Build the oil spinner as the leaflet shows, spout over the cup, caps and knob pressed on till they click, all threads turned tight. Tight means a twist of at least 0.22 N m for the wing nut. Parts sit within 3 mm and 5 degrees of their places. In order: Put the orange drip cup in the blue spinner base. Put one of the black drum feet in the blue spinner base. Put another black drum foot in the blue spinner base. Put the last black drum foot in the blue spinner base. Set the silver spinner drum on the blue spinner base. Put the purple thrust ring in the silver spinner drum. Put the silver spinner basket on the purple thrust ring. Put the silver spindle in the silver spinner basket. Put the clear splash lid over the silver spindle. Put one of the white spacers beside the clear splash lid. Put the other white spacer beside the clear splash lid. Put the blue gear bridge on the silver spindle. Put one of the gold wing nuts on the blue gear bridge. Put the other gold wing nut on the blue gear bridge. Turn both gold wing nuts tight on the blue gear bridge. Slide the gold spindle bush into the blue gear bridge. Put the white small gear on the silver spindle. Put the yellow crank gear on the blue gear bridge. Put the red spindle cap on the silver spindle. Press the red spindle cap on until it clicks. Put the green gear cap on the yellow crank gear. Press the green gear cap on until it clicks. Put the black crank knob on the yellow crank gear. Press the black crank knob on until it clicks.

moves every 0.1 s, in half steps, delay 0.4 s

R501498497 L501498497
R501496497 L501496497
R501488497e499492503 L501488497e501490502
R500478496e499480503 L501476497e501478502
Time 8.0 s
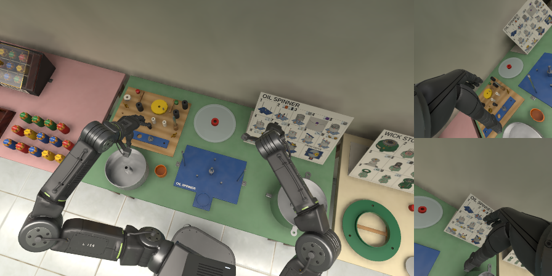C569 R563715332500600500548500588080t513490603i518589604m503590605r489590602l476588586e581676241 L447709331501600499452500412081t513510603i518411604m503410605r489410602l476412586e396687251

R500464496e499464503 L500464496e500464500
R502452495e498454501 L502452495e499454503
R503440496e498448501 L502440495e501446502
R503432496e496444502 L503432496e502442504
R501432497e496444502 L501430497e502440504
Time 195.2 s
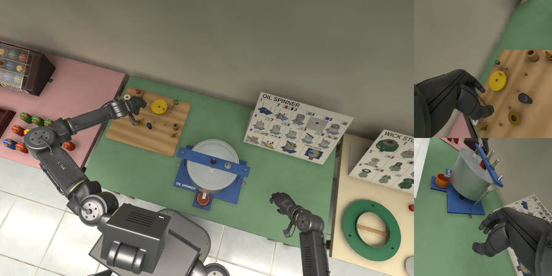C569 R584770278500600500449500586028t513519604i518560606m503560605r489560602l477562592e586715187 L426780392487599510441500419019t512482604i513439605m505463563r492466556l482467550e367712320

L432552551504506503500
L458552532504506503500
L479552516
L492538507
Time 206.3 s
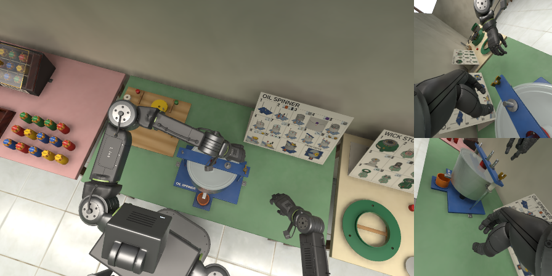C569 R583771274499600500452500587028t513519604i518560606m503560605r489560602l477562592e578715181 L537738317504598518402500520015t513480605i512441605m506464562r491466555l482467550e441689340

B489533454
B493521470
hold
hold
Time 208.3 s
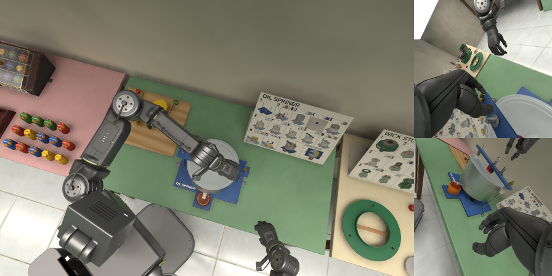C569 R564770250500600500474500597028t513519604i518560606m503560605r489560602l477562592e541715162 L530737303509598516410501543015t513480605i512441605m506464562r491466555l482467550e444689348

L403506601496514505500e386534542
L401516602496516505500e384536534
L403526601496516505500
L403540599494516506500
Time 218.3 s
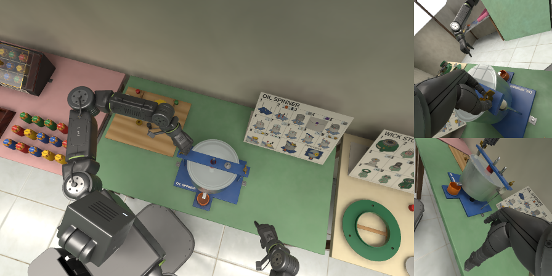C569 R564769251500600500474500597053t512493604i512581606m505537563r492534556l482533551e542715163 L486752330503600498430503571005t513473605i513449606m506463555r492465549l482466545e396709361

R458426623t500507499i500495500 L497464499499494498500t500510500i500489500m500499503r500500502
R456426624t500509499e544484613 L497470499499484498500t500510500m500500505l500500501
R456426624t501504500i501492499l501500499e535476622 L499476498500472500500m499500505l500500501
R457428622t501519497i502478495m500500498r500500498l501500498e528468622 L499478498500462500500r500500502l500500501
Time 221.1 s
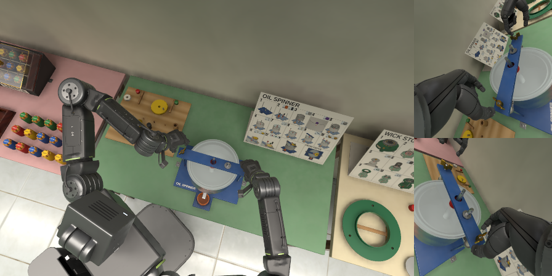C569 R547745306500600500474500597024t513514604i513565605m505537563r492534556l483533550e557710211 L483738329502600501421502439024t513486605i513436606m505463562r492466555l482467550e402686356

L490518494501452502500e556434460
L490520494499454503500e556442460
L494520497500460500500e550458466
L496516497500470500500e540470473
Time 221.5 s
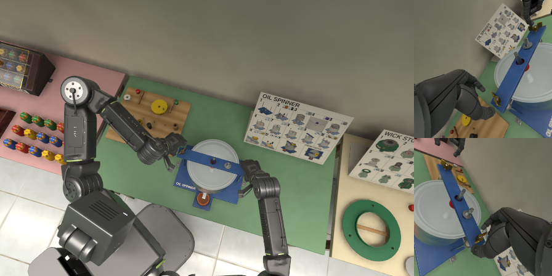C569 R547745306500600500474500597024t513514604i513565605m505537563r492534556l483533550e557710211 L482740328501600500441501419024t513486605i513436606m505463562r492466555l482467550e409676352

L497512499500482500500e527484483
hold
hold
hold
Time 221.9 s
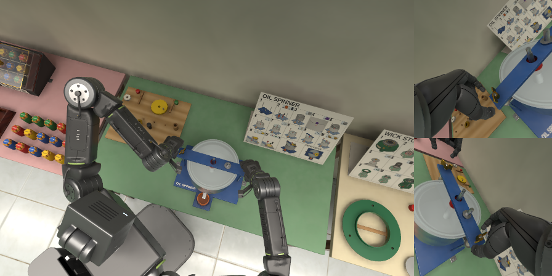C569 R547745306500600500474500597024t513514604i513565605m505537563r492534556l483533550e557710211 L481743327500600500462500407024t513486605i513436606m505463562r492466555l482467550e417668346

hold
hold
hold
R501500497
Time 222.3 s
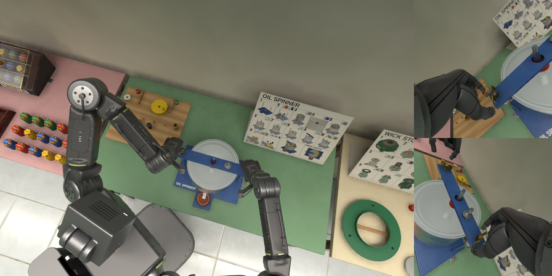C569 R547744306500600500474500597024t513514604i513565605m505537563r492534556l483533550e557710211 L481745327500600500467500405024t513486605i513436606m505463562r492466555l482467550e419667345

hold
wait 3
R496516497 L496516497e512496493
R496530497 L495532496500498500500e525490487
R496538497 L495540496e530488484
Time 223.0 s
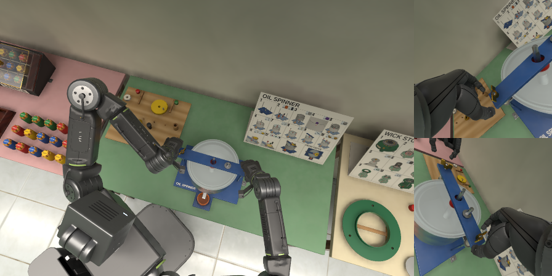C569 R548745306500600500474500597024t513514604i513565605m505537563r492534556l483533550e557710210 L481745327500600500467500406024t513486605i513436606m505463562r492466555l482467550e419667345

R499534498 L498536496e530488484
R507522508 L509522500498500501500e530484479
R514510517 L522512502e534476470
R524502519 L531504494e541472462
R530500513 L533500486500500500500e542478464
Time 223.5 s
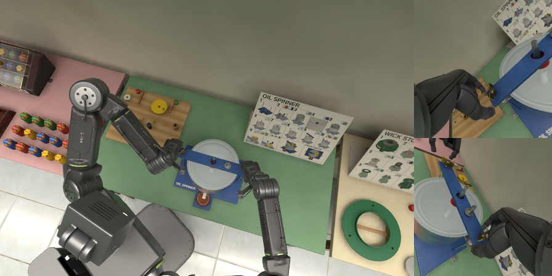C569 R547749306500600500474500597024t513514604i513565605m505537563r492534556l483533550e557712210 L480749327500600500468500405024t513486605i513436606m505463562r492466555l482467550e422665343

R536500499 L526498472i499500500
R536500487 L517498465
R531500474 L506498460
R522500465i499498500 L492500461i502504499
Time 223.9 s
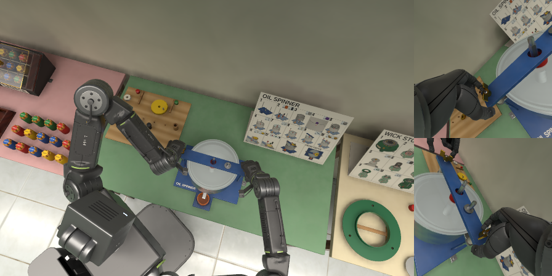C569 R550751308500600500474500597024t513514604i513565605m505537563r492534556l483533550e557713212 L484752327499600500468499405025t513486605i513435606m505463562r492466555l482467550e428661338

R507498459i499496500 L478498464i502506499
R490498457i499494500 L467498473i502508499
R475498463i500493500 L459498488i501508500
R465498474i501492500 L458498502i500508500
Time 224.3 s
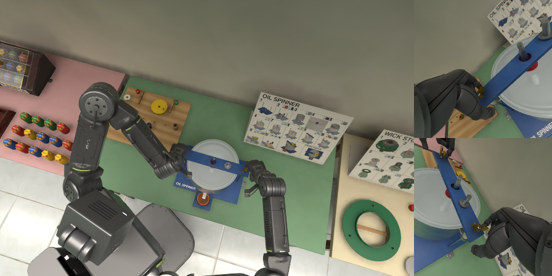C569 R555751307500600500474500597025t513514604i513568605m505537563r492534556l483533550e557713210 L486752322499600500468500405027t513486605i511430606m505463562r492466555l482467550e432660334

R458498491i502493500 L462500518
R457498505i502494500 L471500530
R463498520 L484500538
R469498531 L499500539i498498500e480506513
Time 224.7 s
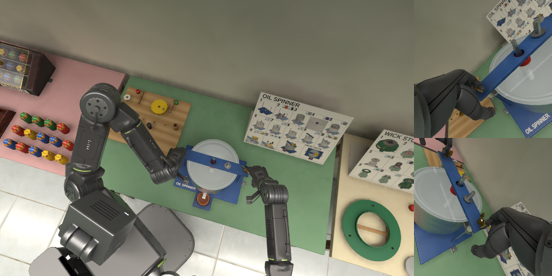C569 R554751301500600500475500597025t513514604i511567605m505537562r492534556l483533550e557713205 L482752319499600500468500405025t513486605i514435605m505463562r492466555l482467550e430659335

R484500538i500502500 L515500535i498496500
R499500539i500504500e501496538 L527500529i498494500
R515500535i500506500e500496534 L534500516i498492501
R526500527i500507500e499496528 L539500504i499491501
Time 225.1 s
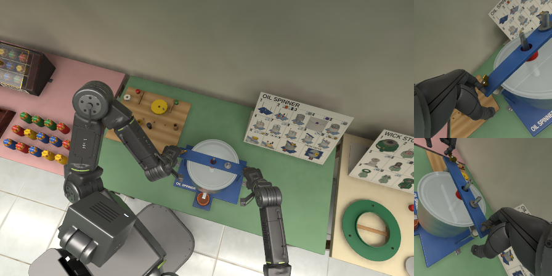C569 R549751301500600500475500597021t513514604i513560605m505537562r492534556l483533550e557713205 L479752322499600500468500405021t513486605i514442605m505463562r492466555l482467550e426660337

R535500515i499507501 L539500488i499490501
R541502500i499506501 L535500472i500495500
R539500483i499506500 L520500462i501497500
R529500470i499503500 L504498457
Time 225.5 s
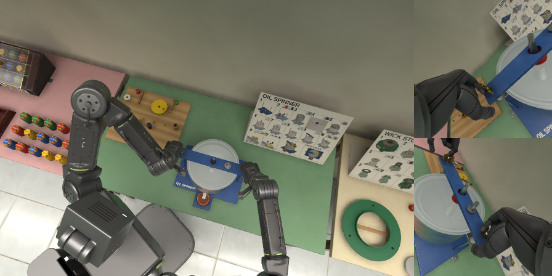C569 R548751307500600500474500597021t513514604i513559605m505537562r492534556l483533550e557713211 L481752326499600500468500405021t513486605i512442604m505463562r492466555l482467550e426661338

R516498462i499500500 L488498461i502503500
R502498458i499497500 L473498467i502506500
R489498458i499494500 L465498478i502509500
R475498463i499492499 L460498490i501510500
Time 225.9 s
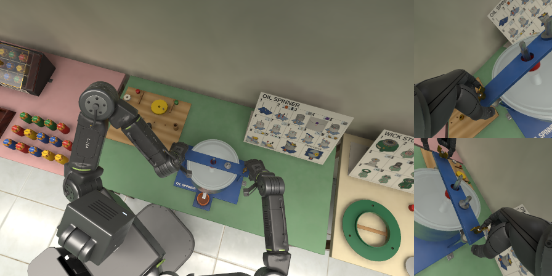C569 R554752308500600500474500597026t513514604i513569606m505537563r492534556l483533550e557713211 L486752323499600500468500405028t513486605i511429605m505463562r492466555l482467550e432660335

R466498475i500490499 L460500506i500511499
R458498489i501489499 L462500518i500509499e466500512
R457500505i502491500 L473500531i499506499
R460502519 L485500540
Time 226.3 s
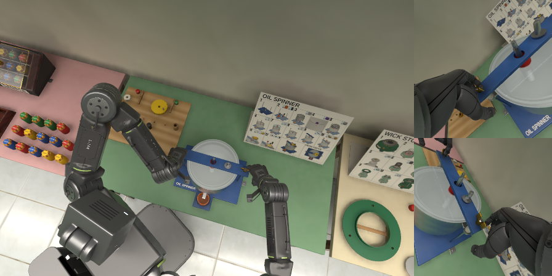C569 R555752302500600500474500597027t513514604i511572605m505537563r492534556l483533550e557713206 L483752319500600500468500405028t513486605i513429605m505463562r492466555l482467550e431659334

R472502531 L500500541
R484500538 L514500538i498496501
R501500538i501503501e501496538 L529502528i498493501
R515500535i500505501e500496537 L535502515i498491502
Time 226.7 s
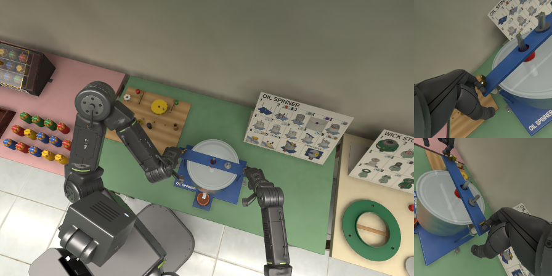C569 R550751301500600501475499597022t513514604i512561604m505536562r492534556l483533550e557713205 L479752321499600500468500405021t513486605i514441604m505463562r492466555l482467550e426659337

R527500524i500507501e500496525 L538502499i499490501
R535502515i499508501 L541500487i500489501
R544504497i499508500 L535500472i501494500
R540502481i498507500 L520500462
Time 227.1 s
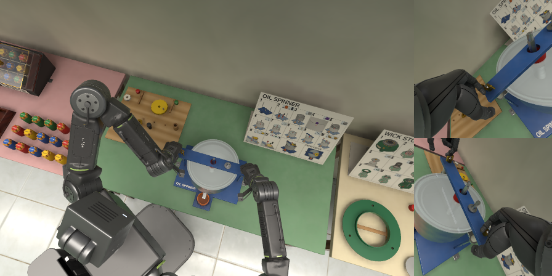C569 R548751306500600500474500597020t513514604i514557605m505537562r492534556l483533550e557713211 L481752326499600500468500405020t513486605i512443604m505463562r492466555l482467550e426661338

R527498467 L500498459i502501500
R514498458 L485498460i502504500
R498498458i499496500 L472498470i502506500
R485498460i499494500 L463498479i501509500e490490494
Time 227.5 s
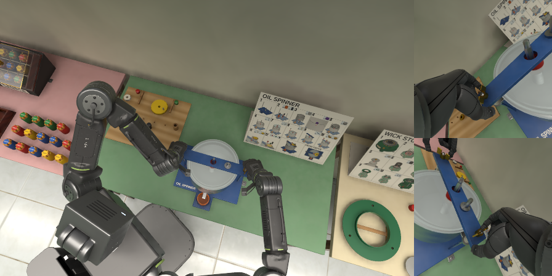C569 R553752309500600500474500597024t513514604i514567606m505537563r492534556l483533550e557713212 L486752325499600500469500405027t513486605i511430605m505463562r492466555l482467550e431661336

R474498469i500492500 L460498494i500510500
R462498477i501490500 L461500508i499511500
R457498492i502490500 L466500521i499509499
R455500506i502491499 L474500532
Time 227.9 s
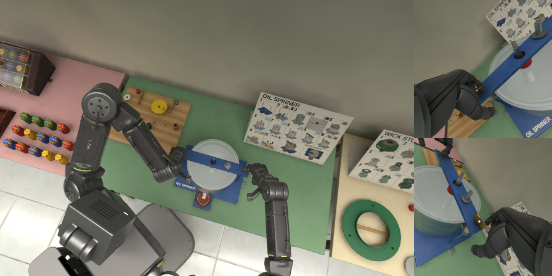C569 R556752303500600500474500597027t513514604i512572605m505537563r492534556l483533550e557714207 L484752319499600500468500405028t513486605i513428605m505463562r492466555l482467550e432660334

R462500523 L488500541
R474500535i502498500 L502500542i499498500
R490500540i501501501 L517500536i498496501
R503500539i501503501 L530500525i498493501
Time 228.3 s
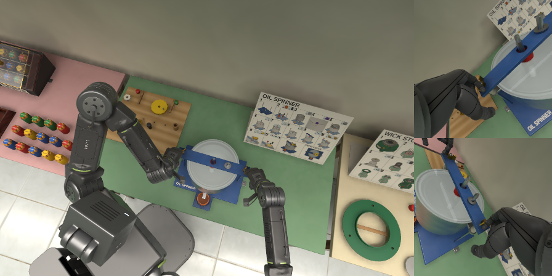C569 R551752300500600501475499597023t513514604i511564605m505536562r492534556l483533550e557713204 L480752320499600500468500405022t513486605i514440605m505463562r492466555l482467550e427659336

R517500532i500505501 L535502510i498491501
R529502523i500507501 L539502497i499491501
R537502509i499508501e501496513 L538502482i500491500
R543502495i498507500 L531500469
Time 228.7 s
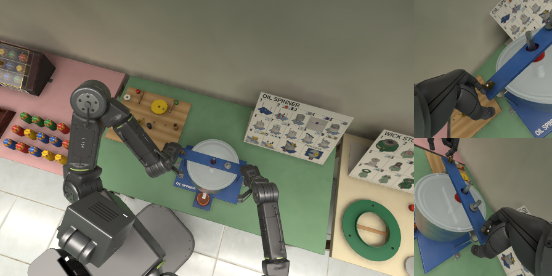C569 R548752305500600500474500597020t513514604i514558605m505537562r492534556l483533550e557714210 L480752326499600500468500405020t513486605i513443605m505463562r492466555l482467550e425661338

R539500479500492500500i498506500 L517498461500494500500e539490472
R530498468502482499500 L502498458500488500500i502502500e539480458
R517498461502474499500i498499500 L488498461502482499500i502504500e532474455
R506498458502472499500i498496499 L477498467502480499500i502507501e523474458
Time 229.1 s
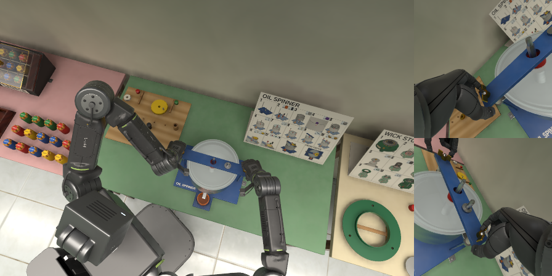C569 R551752309500600500474500597022t513514604i514562606m505537563r492534556l483533550e557714213 L484752326499600500469500405025t513486605i511433605m505463562r492466555l482467550e429662337

R491498464499470498500i499493499 L469498481500478500500i502509500e510482472
R479498470499470498500i500491499 L465500494500478500500i501511500
R469498485499468498500i502491500 L465500510500476500500i499511500
R462498498500468500500i502492500 L471500523500478500500i499508500
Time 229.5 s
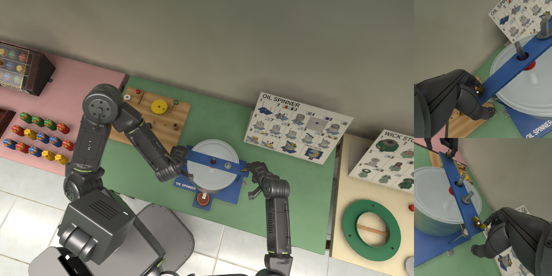C569 R556752305500600501465499594027t513514604i512572606m505537563r492534556l483533550e557714210 L486752320499600500475500403029t513486605i512427605m505463562r492466555l482467550e435658330

R463500516498468501500i502494500 L483500535500476500500
R470502528498468501500 L497500540500476500500i498500500
R483502539498468501500i501500501 L512500539500476500500i498497500
R496500543500468500500i500502501 L525500534500478500500i498494500
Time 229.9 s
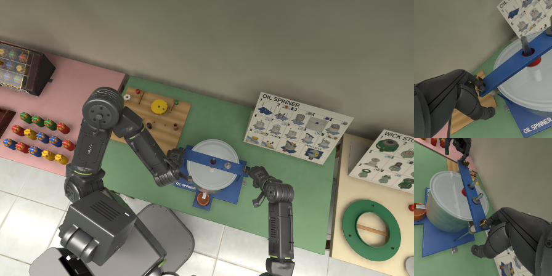C569 R555752301500600501453500588025t513514604i511567605m505537563r492534556l483533550e557715209 L482752319499600501485500401024t513486605i515436605m505463562r492466555l482467550e435656329

R509500541500468500500i500504501e491492567 L533502523500478500500i498491500
R517500536499470498500i500506501e489486563 L535502515500478500500i499490500
R523500529499470498500i499507501e490476556 L535502506499478498500i499489501
R522502520499472498500i498507500e490476549 L528502501499480498500i500494500
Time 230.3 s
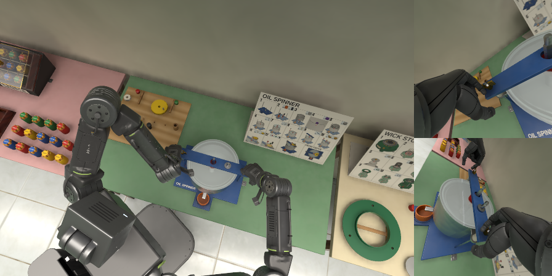C569 R550752305499600500436499577020t513514604i513558605m505537562r492534556l483533550e557716218 L481752324499600500499500400020t513486605i513444605m505463562r492466555l482467550e435658330

R507500505502480499500i498506500e495472523 L508500498499486498500e518502495
R492498493e500472500 L489498501i501500500e498496496
R485498490i497501500 L482498501500496500500i502502500e490498499
Li502503500
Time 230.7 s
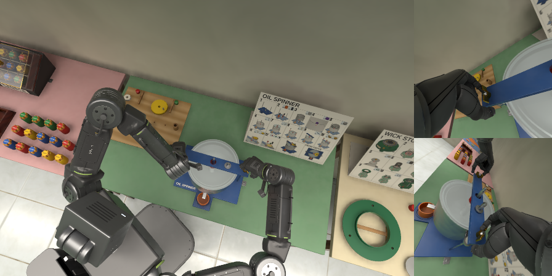C569 R552752310499600500425500567022t513514604i515561606m505537563r492534556l483533550e556714225 L485752327499600500510500400025t513486605i511435605m505463562r492466555l482467550e438659330

Ri500498499 Li501503500
Li500503500
Ri501497500 L497500499
hold
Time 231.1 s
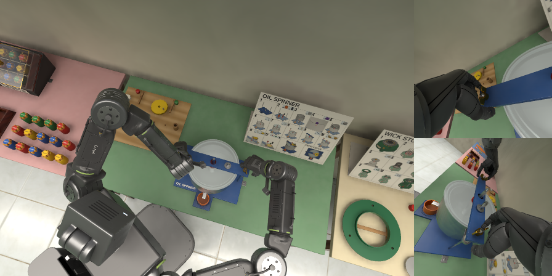C569 R552752310500600500420499560025t513514604i512568606m505537563r492534556l483533550e555710226 L486752327499600500517500401026t513486605i512432605m505463562r492466555l482467550e439659329

hold
hold
L497500499
hold
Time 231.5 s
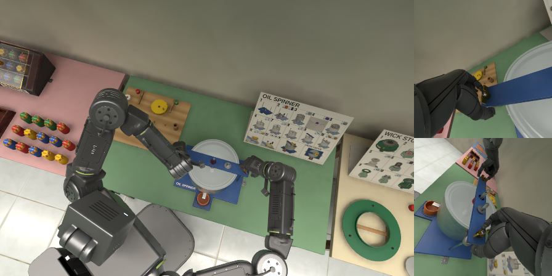C569 R552752310500600500420499560024t513514604i513565605m505537563r492534556l483533550e556710226 L485752327499600500517500401025t513486605i513435605m505463562r492466555l482467550e439659329

hold
R496500502500502500500t500505500i500494500 L497500504500504500500t500495500i500505500
R493500504500506500500t500511500i500488500 L497502506500506500500t500489500i500510500
R489502506499508498500t500509500i500491500 L496502509500508500500t499488500i500511500
R489502504499508498500t500501500i500496499m500500499r500500499l500500499 L494502510500510500500t500498500i501502500
R490502503500508500500t500503498i501494497m500500497r500500498l500500498 L496502509t500497498i501505498m500500498r500500498l500500499
R492502502500510500500t501508497i502490496r500500497 L498500505502512499500t501493497i502509497m500500497l500500498
R494500501500528500500m500500497l500500498 L499500503502528499500t501485496i501515496r500500497l501500498
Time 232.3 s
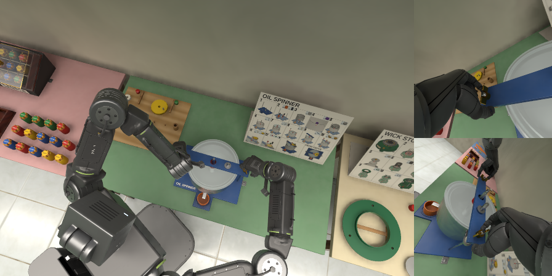C569 R552752310500600500420499561018t513518604i513561606m505537563r492534556l483533550e555710226 L485753327499600500515500401019t513482605i513439605m505463562r492466555l482467550e438659330

R496500500500548500500t501510498i501489497m500500497r500500498l500500498e506488469 L498498501500548500500m500500497l501500498
R497498499500564500500r500500498 L497498499500564500500m500500497r500500498l501500498
R496498497500572500500m500500497r500500498l501500498 L497500499500572500500t500495499i501506499r500500498l500500498
R497498499503576501500t503509498i501490497r500500498 L499500498499576498500t499499500i501502500m500500497r500500498l500500498e435520547
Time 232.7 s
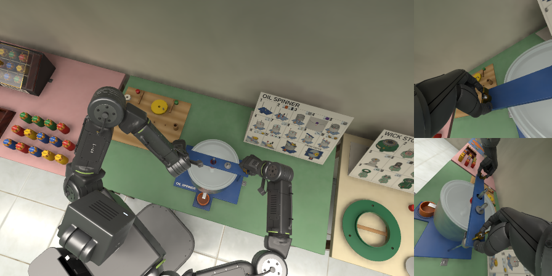C569 R550753311500600500424500565006t513526602i514553604m505537560r492534553l482533548e556710225 L485753329499600500509500400006t513473603i514447604m505463560r492466554l482467548e436659331

R499498498503578501500i501489497m500500497r500500498l500500498e501464465 L499500498497576499500t498497499i501504499r500500498e424540565
R500498500503578501500r500500498l500500498 L499500498498576501500t497495499i501507499m500500498r500500498l500499499e415560578
R500498500501576502500t505510498i501489497m500500498r500500498 L499500498500576500500t499494498i501508498m500499498l500499499e411574579
R501498497500576500500 L499500498500576500500t499492498i502510497r499499498l500499499e408582573
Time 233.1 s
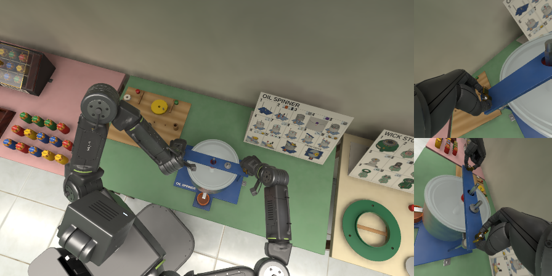C569 R550753311500600499450501586004t509527603i514552604m505537557r492534551l483533546e557707218 L485753330499600501476500403004t515472603i513448604m505463557r492466551l483467546e429659335

R501500497500576500500t506512497i501489496m500501499r500501499l500501499 L499500498499576498500t499491497i502511496l500499499e407586563
R503500496500578500500 L501500497500576500500t499490497i502512496m500500499l500499499e410590556
R503500496502578499500 L501500497500576500500t498489496r500499499e417588543
R504500495502578499500 L501498497502576499500i502513496e422584533
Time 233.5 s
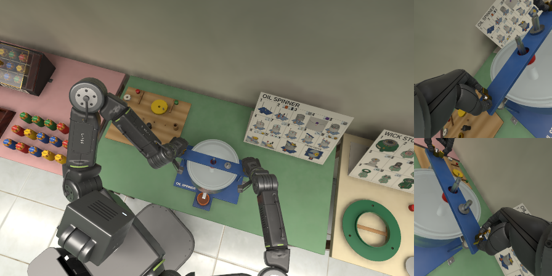C569 R549753311500600500489500599004t507527603i514550604m505537554r492534549l482533544e556700214 L484753330499600500438499421004t515472604i513447605m505463554r492466549l482466544e415669347

R504498495502576499500t510511497i501488496r499501499l500501499 L501500497500574500500r500499499l500500499
R503498494500564500500 L502500495500562500500t495489497r500499499
R503498494500550500500 L502500495500548500500
R503500494500538500500t513510498r500501499 L501500493500536500500e481518503
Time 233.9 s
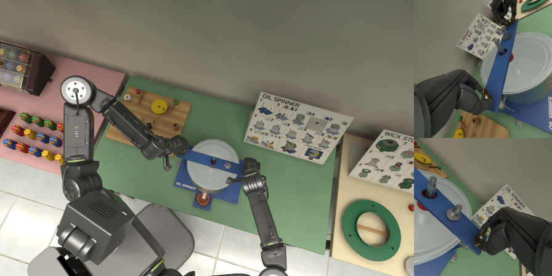C569 R549753312500600500525501597003t504528603i514550604m505538553r492534548l482534543e555696215 L484753330499600500414499448004t517471603i513448605m505462553r491465548l482465543e405680354

R503500494500532500500 L501500493500530500500t493489496i503514495
R502500492500528500500 L501500493500528500500e489522506
R500498496500498500500t515509499i499490497 L502498495500498500500e503500501
Lt491489496
